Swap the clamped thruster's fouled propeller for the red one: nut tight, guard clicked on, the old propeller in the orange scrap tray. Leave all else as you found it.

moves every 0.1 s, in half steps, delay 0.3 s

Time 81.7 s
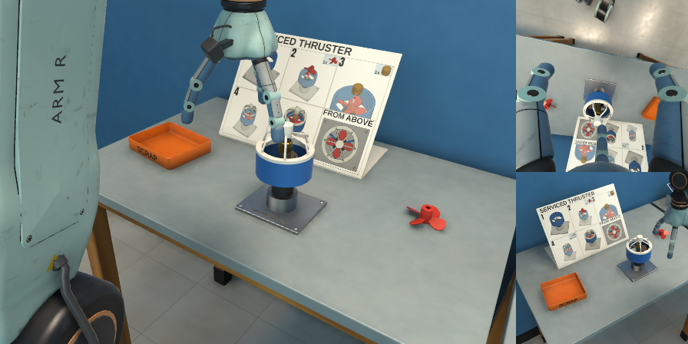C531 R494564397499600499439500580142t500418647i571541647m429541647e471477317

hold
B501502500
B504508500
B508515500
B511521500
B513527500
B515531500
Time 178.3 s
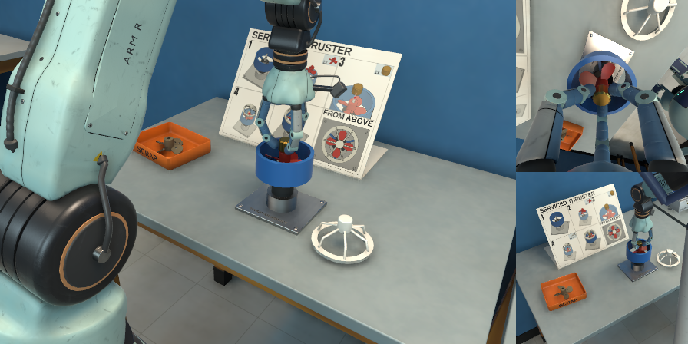C531 R514594434500600500434500425022t500480646i517510647m484509646e478486369

Ri489494495
R500500500500518500500t500509496i488493494m510494494
R500500500500550500500
R500500500500578500500t500509496i488493494m510493494
R500500500500594500500t500510496i487492493m511493494
R500500500502602500500t500511495i486492492m512492493
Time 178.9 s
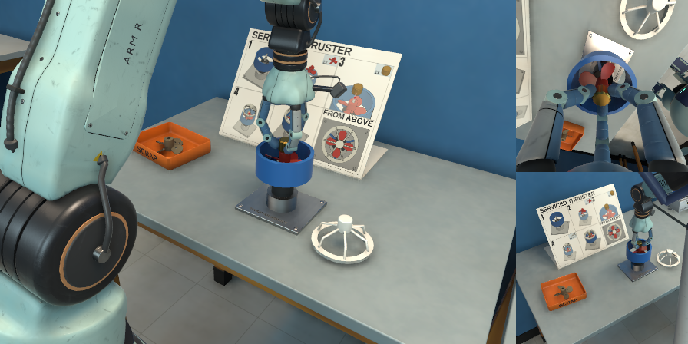C531 R514594434500600500422500438020t500482646i516509646m486509646e478486369

R500500500502604500500t500513494i484491491m514491492
R500500498500604502500
R500500500500606502500
R500500500500606500500
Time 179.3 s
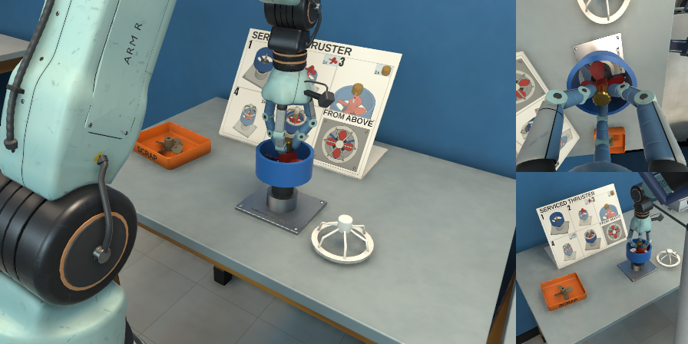C531 R514594434500600500400500499019t500482646i515509646m486509646e478486369

R500500498500606500500
R500500498500604502500
R500500498502606502500
R498500498502606500500
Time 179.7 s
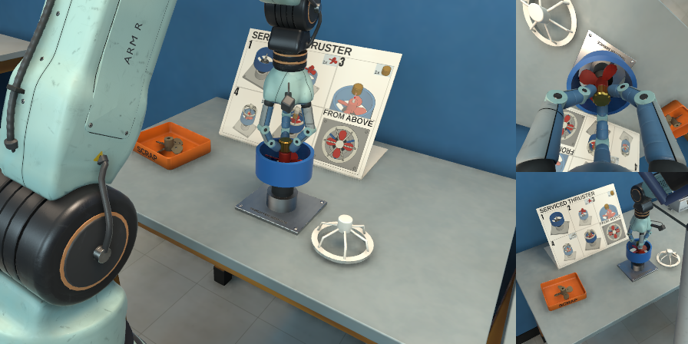C531 R514594434500600500429500571019t500482646i515509646m485509646e478486369

R498500498500606500500
R498500500500606502500i485490492m514489492
R498500500500606502500
R498500498502606502500
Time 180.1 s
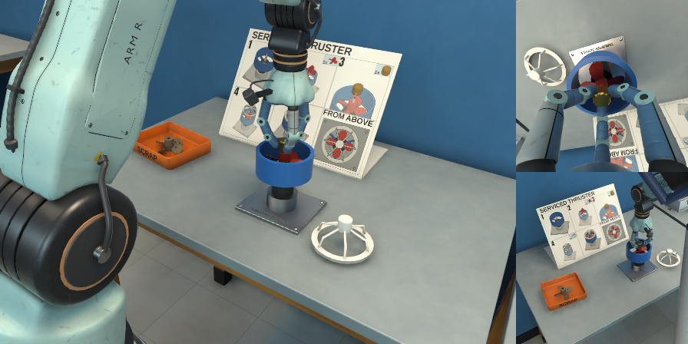C531 R514594434500600500512500599019t500483646i515510646m485510646e478486369

R498500498502604500500
R498500500500606500500
R498500500500604502500
R498500500500604502500
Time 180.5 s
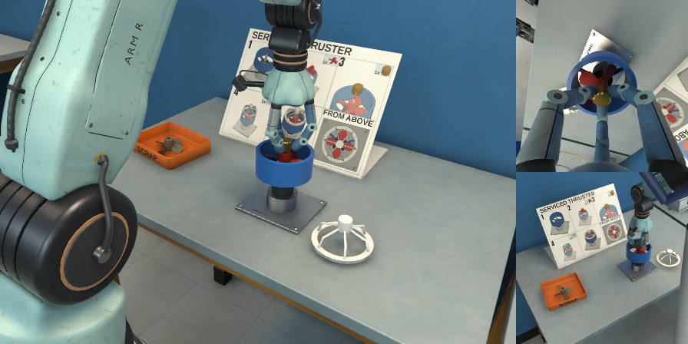C531 R514594434500600500574500568019t500483646i515510646m485509646e478486369

R498500500500604500500
R498500500502606500500i485489491
R498500500502606500500
R498500500500606502500
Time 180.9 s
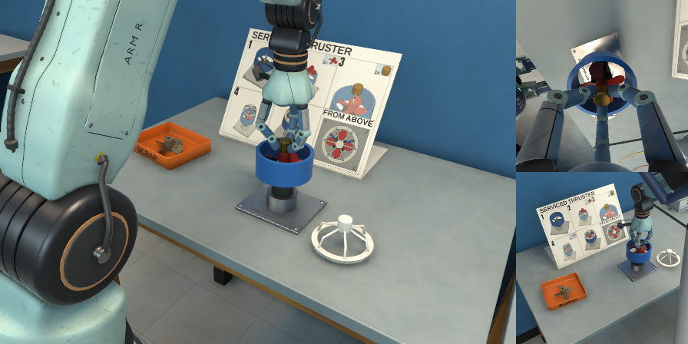C531 R514594434500600500600500494019t500483646i515510646m485509646e478486369

R498500500500606502500
R498500500500606500500
R498500500500604500500
R500500500502600500500
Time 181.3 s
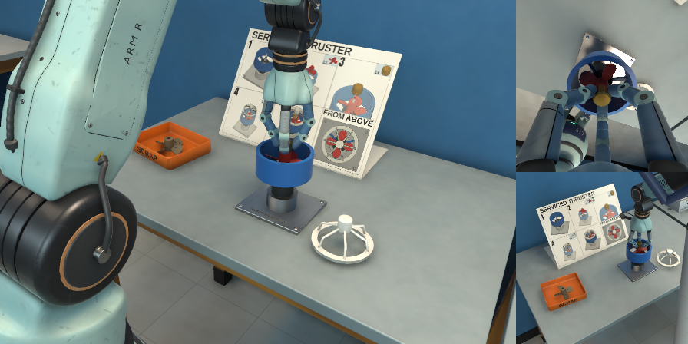C531 R514594434499600500564500424019t500482646i515509646m486509646e478486369

R500500500502588500500
R500500502500562500500
R500500502500530500500
hold
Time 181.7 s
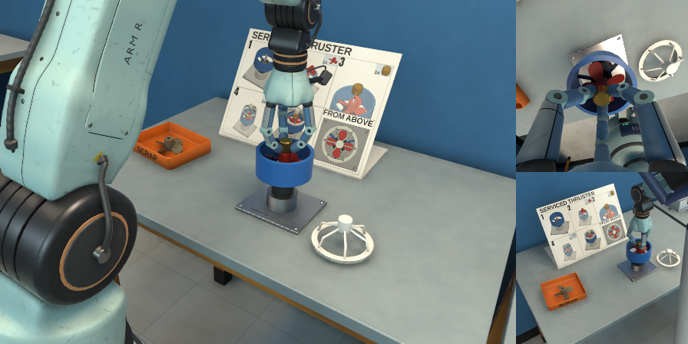C531 R514594434500600500486500401019t500482646i515509646m486509646e478486369

hold
R500500500t500509496i488493493m509492494
R500500500500494500500t500503499i496497498m503497498
R500500500500466500500t500499500i501501500m499501500
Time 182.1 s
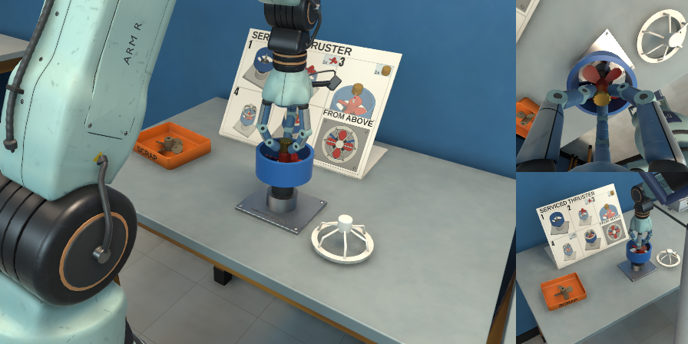C531 R514594434500600500473500404019t500482646i515509646m486509646e478486369

R500500500500434500500t500497500i503501500m498502500
R500500500500412500500t500496500i504502500m497503500
R500500500498400498500i503501500m497502500
R500500500498394498500i503501500m497501500
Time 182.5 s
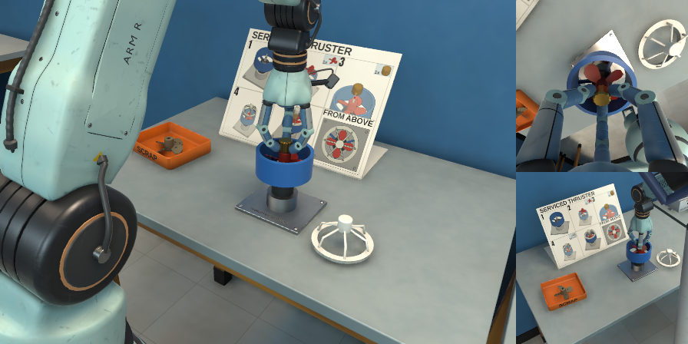C531 R514594434500600500507500400025t500479646i518511647m484510646e478486369

R500500500500396500500t500499500i502501500m497501500
R500500500500396500500t500499500
R500500500500396500500t500499500m498500501
R500500500498396498500
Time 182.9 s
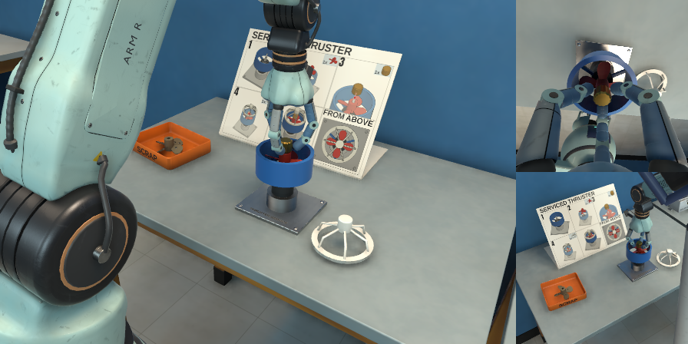C531 R514594434500600500569500428030t500477646i521512647m481512646e478486369

R500500500498394498500
R500500500500394500500
R500500500500394500500
R500500500498396500500
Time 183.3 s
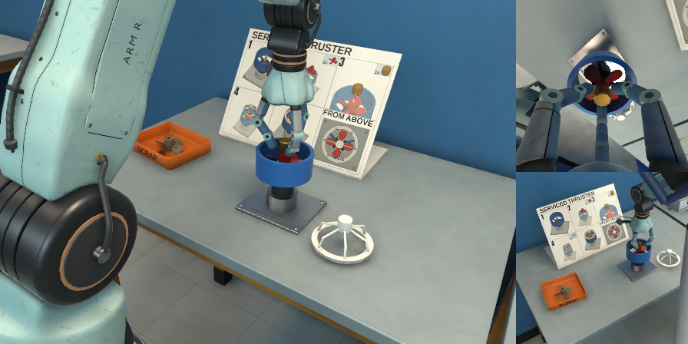C531 R514594434501600500600499500033t500476646i521512647m479512647e478486369

R500500500498394500500
R500500500500396500500
R500500500500396498500
R500500500500396498500
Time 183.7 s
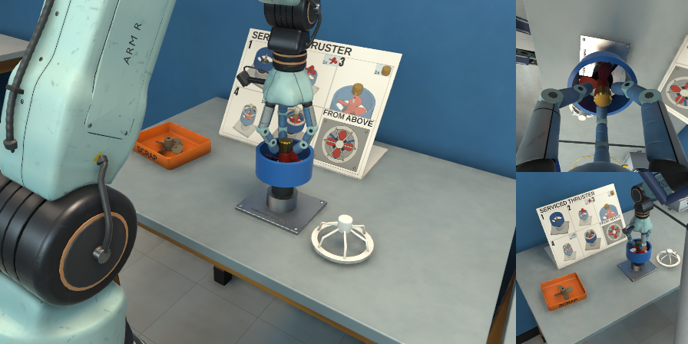C531 R514594434500600500569500572033t500476646i521512647m479512647e478486369

R500500500498394500500
R500500500498394500500
R500500500500394498500
R500500500500394498500
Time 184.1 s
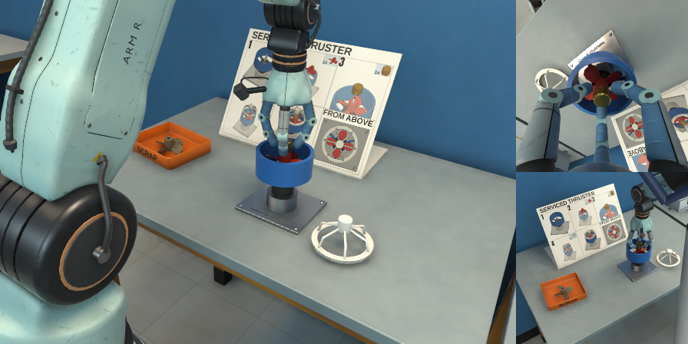C531 R514594434500600500496500600033t500476646i521512647m479512647e478486369

R500500500498396498500
R500500502498396500500
R500500500500394500500
R500500500500394498500
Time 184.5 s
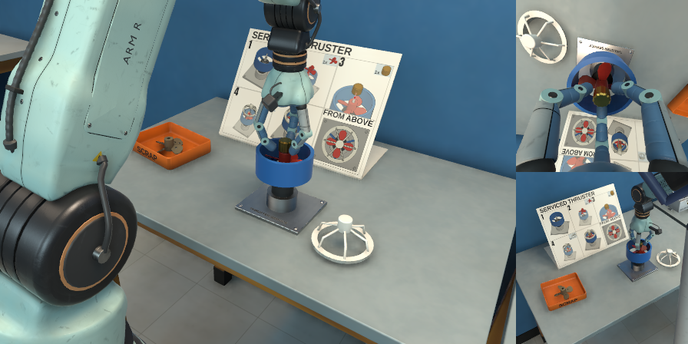C531 R514594434500600500419500558033t500476646i521512647m479512647e478486369

R500500500500396498500
R500500500498396500500
R500500500498398500500
R500500500500406498500
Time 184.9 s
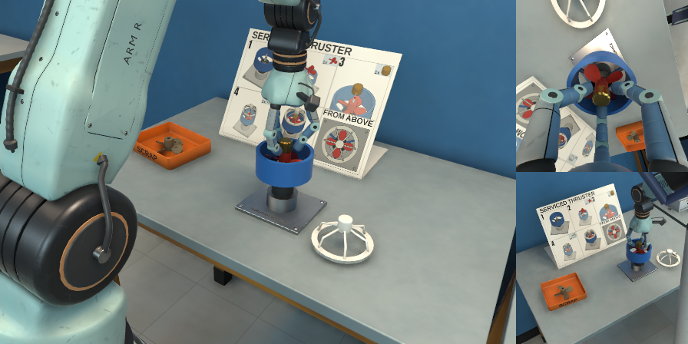C531 R514594434500600500402500482033t500476646i521512647m479512647e478486369

R500500500500420498500
R500500500500454500500
hold
hold
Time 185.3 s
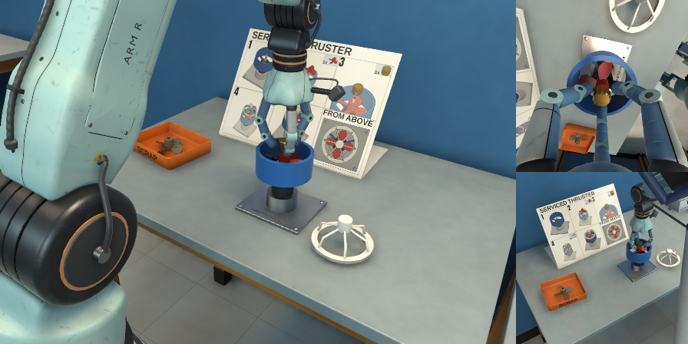C531 R514594434500600500430500429033t500476646i521512647m479512647e478486369

R500500498500500500500
hold
R500500500t500505500i496498500m505498500
hold
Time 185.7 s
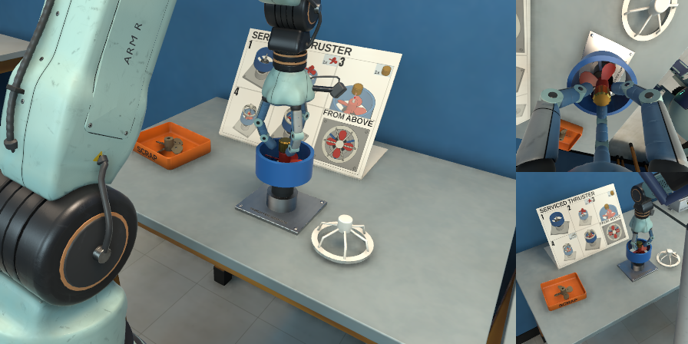C531 R514594434500600500435500424033t500476646i521512647m479512647e478486369

Rt500505500i496497500m505497500
Rt500500499i496497500m505497500
Rt500499500i496497500m505497500
Rt500502499i498499499m502499499
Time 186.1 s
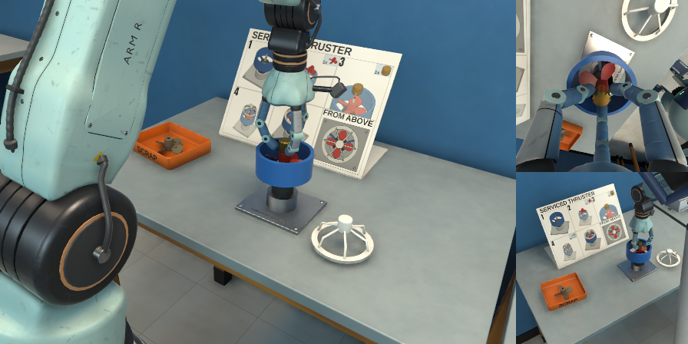C531 R514594434500600500435500424024t500480647i518510647m483510647e478486369

Rt500508498i493497496m507496496
Rt500513495i487493493m513493492
R500500500500506500500t500514494i484491491m517490490
R500500500500534500500
R500498500500564500500
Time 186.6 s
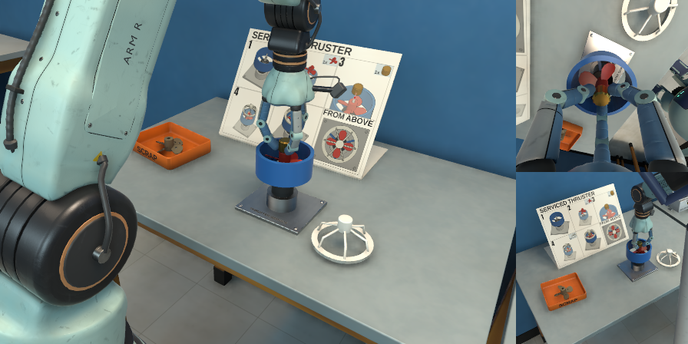C531 R514594434500600500434500425020t500481646i516509646m485509647e478486369

R500498500500588500500
R500500500502600500500
R500500500502604502500
R500498500500604502500
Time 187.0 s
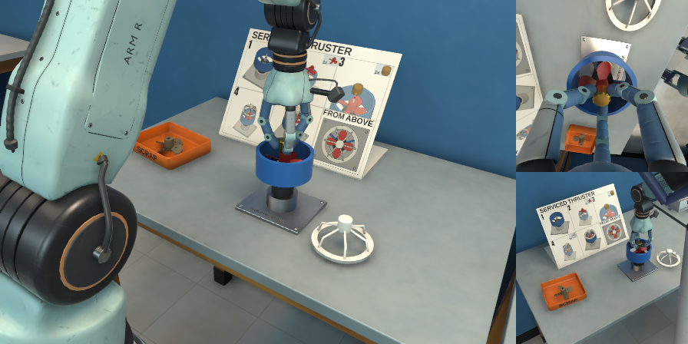C531 R514594434500600500405500468019t500482646i516508646m486509646e478486369

R500498500500606502500
R500500498500604500500
R500500498500606500500i484493491m515489490
R500500500502606502500
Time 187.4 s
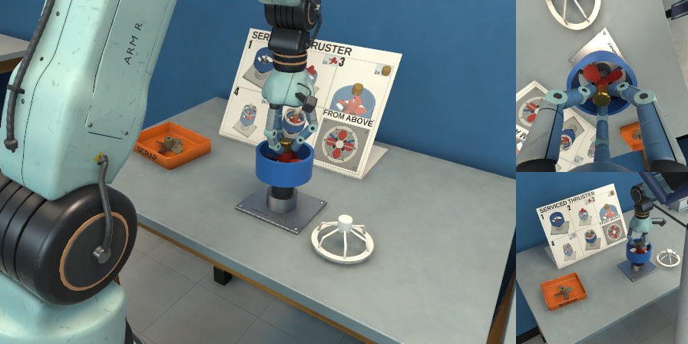C531 R514594434500600500407500537019t500482646i516508646m486509647e478486369

R500500500502604502500
R500498498500604500500
R500498500500606500500
R500500500502604502500
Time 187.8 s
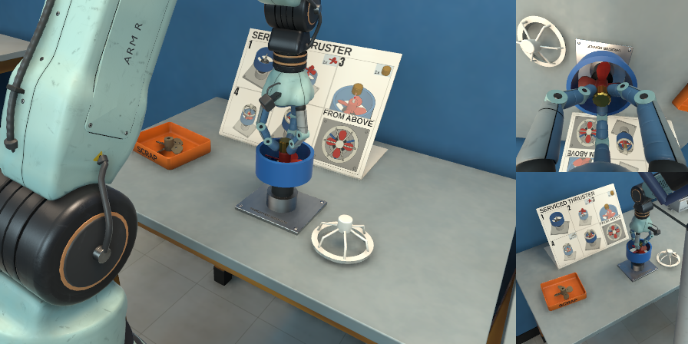C531 R514595434500600500472500596019t500482646i515508646m485509646e478486369

R500500498502606502500
R500498498500606500500
R498498500500604500500
R498500500502604502500
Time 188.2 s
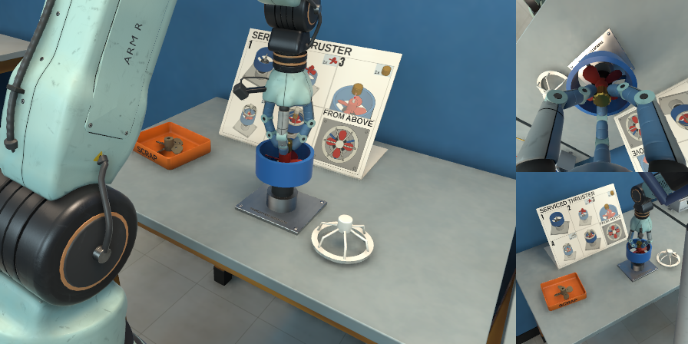C531 R514595434500600500541500591019t500482646i516509646m485509646e478486369

R500500498502606502500
R500498498502606500500
R500498500500606500500
R498500500500606500500i483493492m515488491
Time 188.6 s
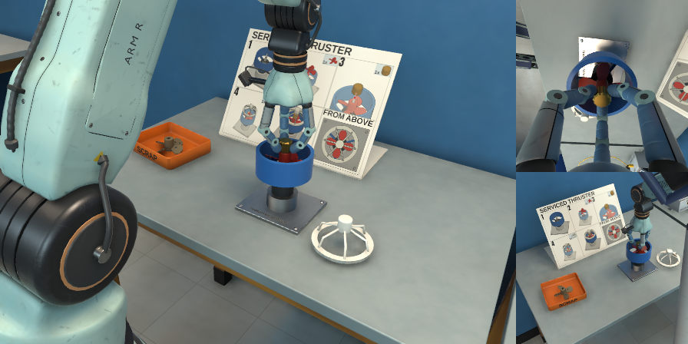C531 R514595434500600500597500524019t500482646i516509646m485509646e478486369

R498500500502606500500
R500498498502606500500
R500500498502606502500
R500500500500606502500
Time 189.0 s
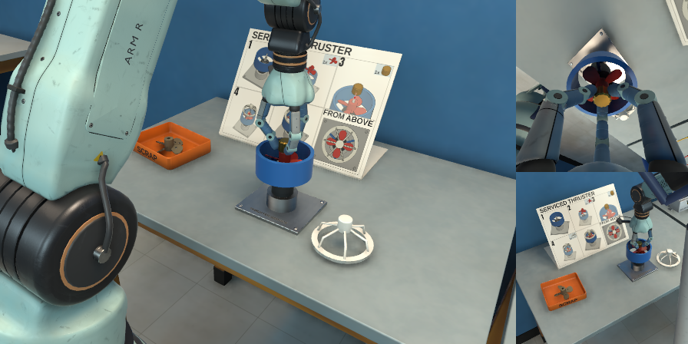C531 R514595434500600500590500456019t500483646i516509646m485509646e478486369

R498500500500606500500
R498500500500604500500
R498500498502594500500
R498500498500578500500
